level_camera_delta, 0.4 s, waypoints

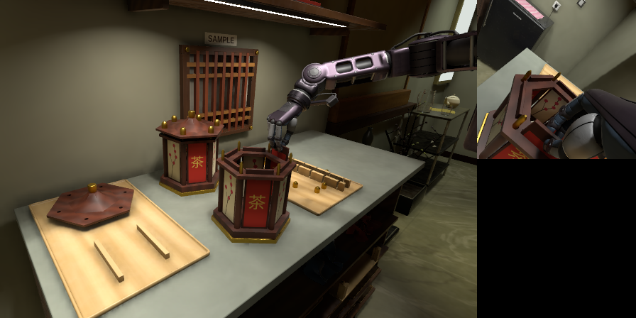R 124 238 692, -4 100 -5, -83 -6 -55, 0, tips 12 32 104, 20 45 105, 5 45 106, -8 36 47, -18 35 43. Base. Camera 446, 2 37 93, 100 -6 0

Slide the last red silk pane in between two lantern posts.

R500502499501501502499t503513496i498493497m500494497r500500500l500499501 B500500500
